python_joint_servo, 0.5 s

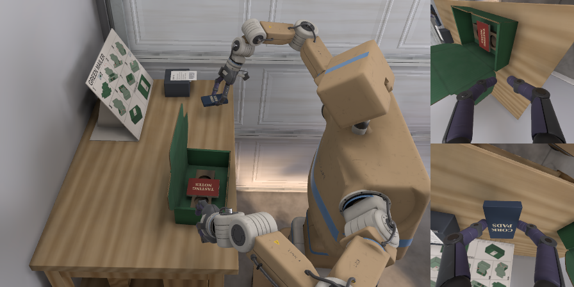R joints 135 68 -117 99 -74 11 14, 460 -441 917, 40 13 -91, -32 95 0, 50, tips 0 -34 146, 0 33 146. L joints 132 60 -113 118 -43 17 89, 448 200 971, 38 -60 -70, -16 71 -69, 18, tips 0 17 146, 0 -17 146. Torso joints 365. Base. Camera 352 833 1825, 6 -74 -67, -100 -9 1
right.servo_j([2.363, 1.185, -2.050, 1.734, -1.287, 0.193, 0.242])
right.gripper.move(0.050)
right.move_thumb(0.000, -0.034, 0.146)
right.move_index(0.000, 0.033, 0.146)
left.servo_j([2.304, 1.048, -1.978, 2.062, -0.747, 0.295, 1.551])
left.gripper.move(0.018)
left.move_thumb(0.000, 0.017, 0.146)
left.move_index(0.000, -0.017, 0.146)
torso.move(0.365)
base.move(0.000, 0.000, 0.000)

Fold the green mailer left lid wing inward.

right.servo_j([2.288, 0.962, -1.927, 1.854, -1.196, 0.327, 0.224])
right.gripper.move(0.035)
right.move_thumb(0.000, -0.024, 0.144)
right.move_index(0.000, 0.020, 0.144)
left.servo_j([2.208, 1.131, -1.935, 2.033, -0.613, 0.138, 1.809])
left.gripper.move(0.000)
left.move_thumb(0.000, 0.007, 0.146)
left.move_index(0.000, -0.008, 0.147)
